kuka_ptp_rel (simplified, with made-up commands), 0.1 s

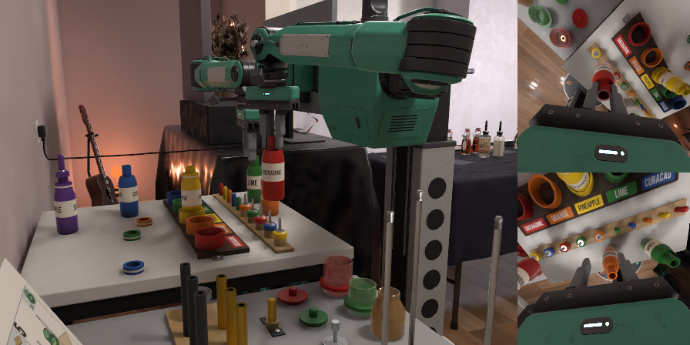R joints 91 18 -90 115 -90 90 -76, 438 20 173, 1 0 -100, -13 -99 0, 52. L joints 97 55 -87 126 98 -94 110, 453 226 230, 0 -1 -100, 63 -77 0, 23. Torso joints 619. Base. Camera 825 1175 368, -33 -92 -20, -94 34 -1

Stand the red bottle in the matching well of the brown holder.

R: PTP_REL {A1 -0.24, A2 -0.13, A3 -0.11, A4 2.14, A5 -0.26, A6 -0.13, A7 2.80}
L: PTP_REL {A1 -0.39, A2 -0.66, A3 0.28, A4 -1.93, A5 -0.14, A6 -0.23, A7 -5.51}
L: GRIP(0.0)
